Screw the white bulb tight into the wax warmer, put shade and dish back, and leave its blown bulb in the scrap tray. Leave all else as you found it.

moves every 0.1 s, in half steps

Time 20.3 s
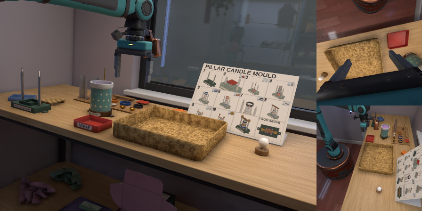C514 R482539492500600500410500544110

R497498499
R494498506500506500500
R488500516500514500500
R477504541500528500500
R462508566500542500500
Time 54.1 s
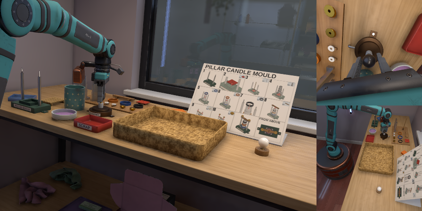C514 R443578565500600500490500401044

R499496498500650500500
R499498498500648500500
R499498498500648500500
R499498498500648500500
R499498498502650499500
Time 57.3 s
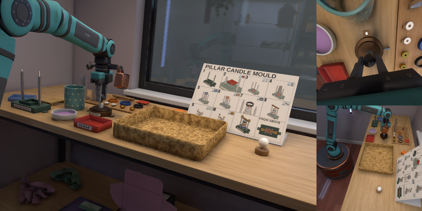C514 R443578565500600500538500592033

R499496496500352500500
R499496496500350500500
R499496496500350500500
R499494496500350500500
R499494496500352500500
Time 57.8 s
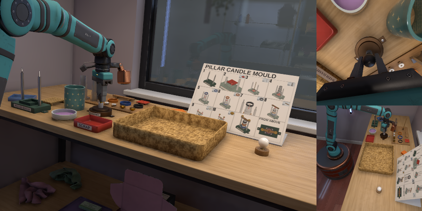C514 R443578565500600501431500573033

R499494496500352500500
R499494496500352500500
R501494496500350500500
R501494496500350500500
R501494496500350500500
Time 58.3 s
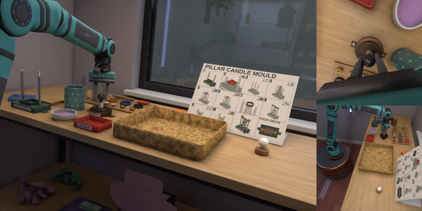C514 R443578565500600501403500477033

R501492496500352500500
R501492496500352500500
R501492496500352500500
R501492496500350500500
R501492496500350500500
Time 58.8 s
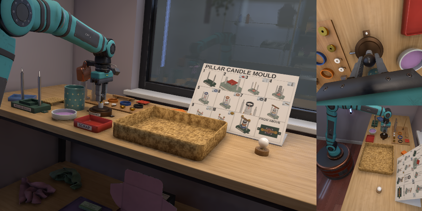C514 R443578565499600500471500404033

R501492496500350500500
R501492496500352500500
R501492496500352500500
R501492497500358500500
R501492497500388500500
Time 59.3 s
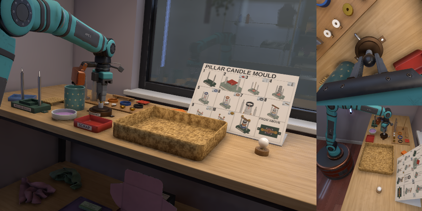C514 R443577565499600500568500426033

R501496497500424500500
R499498498500460500500
R499498498
hold
hold
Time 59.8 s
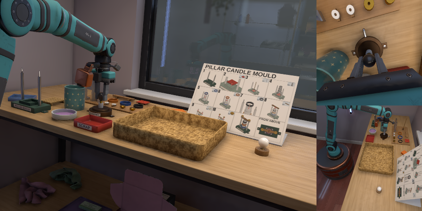C514 R443577565500600500588500453033

hold
R501486497
R501474496
R503462482500502500500
R505458463500506500500
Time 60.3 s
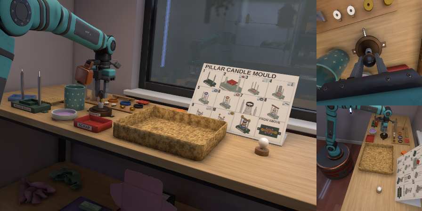C514 R443573564500600500588500453033

R510466430500510500500
R513476402500512500500
R515488380500514500500
R516500371500514500500
R518510369499516498500
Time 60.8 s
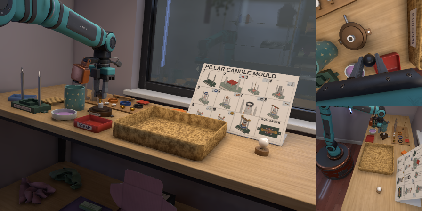C514 R446570543499600500584501445033

R518518371499516498500
R516526382497514499500
R512532398498514501500
R507534429498512501500
R505530456500510500500
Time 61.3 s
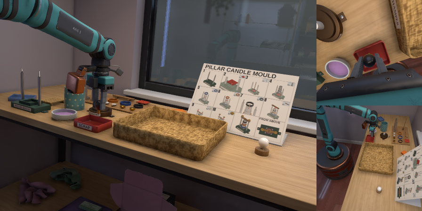C514 R449576523500600500578500437033

R502518480
hold
hold
hold
R499510498500500500509
R499524498
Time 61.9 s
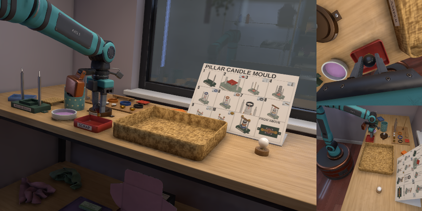C514 R449578521500600500577500436033

R499540498
R497548497500500500507
R493540492
R486526483
R480514475
